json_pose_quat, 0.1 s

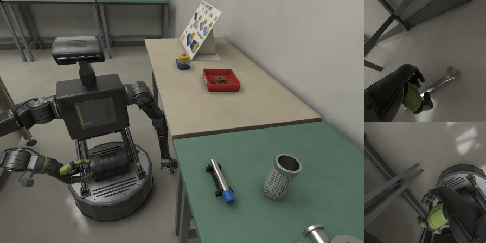R 347 -72 677, -8 100 -4, 13 -3 -99, 36, tips 15 21 124, 24 72 125, 6 72 125, -10 40 66, -22 39 60. L 24 437 42, 1 -1 -100, 65 -76 1, 16, tips 17 -25 107, 17 -68 108, 7 -43 75, -10 -40 66, -21 -39 60. Base. Camera 959 16 1325, -71 35 -61, 41 91 4
{"right": {"position": [0.347, -0.072, 0.677], "rotation": [0.693, -0.717, -0.075, -0.013], "gripper": 0.036, "thumb": [0.015, 0.021, 0.124], "index": [0.024, 0.072, 0.125], "middle": [0.006, 0.072, 0.125], "ring": [-0.010, 0.040, 0.066], "little": [-0.022, 0.039, 0.060]}, "left": {"position": [0.024, 0.437, 0.042], "rotation": [0.005, 0.939, 0.343, 0.001], "gripper": 0.016, "thumb": [0.017, -0.025, 0.107], "index": [0.017, -0.068, 0.108], "middle": [0.007, -0.043, 0.075], "ring": [-0.010, -0.040, 0.066], "little": [-0.021, -0.039, 0.060]}, "base": [0.000, 0.000, 0.000]}

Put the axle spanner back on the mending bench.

{"right": {"middle": [0.006, 0.073, 0.125], "little": [-0.021, 0.039, 0.059]}, "left": {"position": [0.011, 0.436, 0.021], "rotation": [0.005, 0.933, 0.360, 0.002]}}
